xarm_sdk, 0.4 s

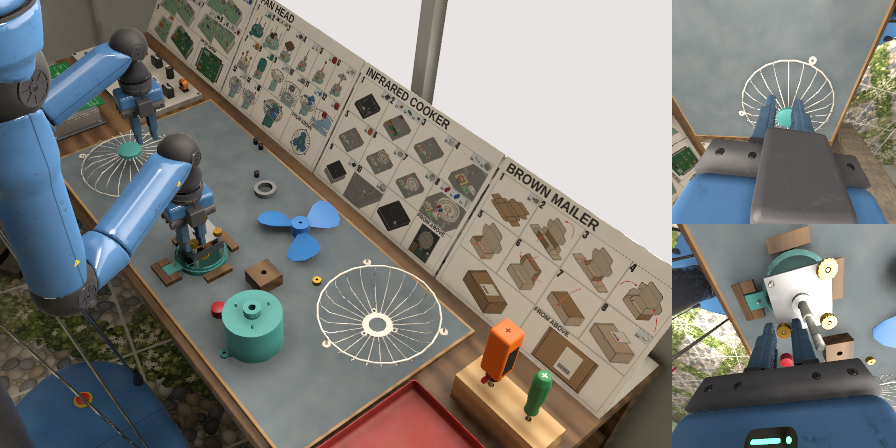R 354 -80 102, 0 0 -100, 100 -5 0, 23. L 420 228 149, 0 0 -100, -99 14 0, 24. Base. Camera -72 -1022 1131, 46 55 -70, 78 -62 3
right.set_servo_cartesian([353.7, -79.5, 102.3, 179.9, -0.1, 87.2])
right.set_gripper_position(210)
left.set_servo_cartesian([420.0, 228.4, 149.1, -179.8, -0.1, -97.8])
left.set_gripper_position(220)
base.move(0.0, 0.0, 0.0)

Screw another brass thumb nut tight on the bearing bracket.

right.set_servo_cartesian([352.9, -79.7, 101.9, 179.9, -0.1, 141.8])
left.set_servo_cartesian([420.0, 228.2, 149.4, -179.8, -0.1, -97.8])
base.move(-0.2, 0.0, 0.0)
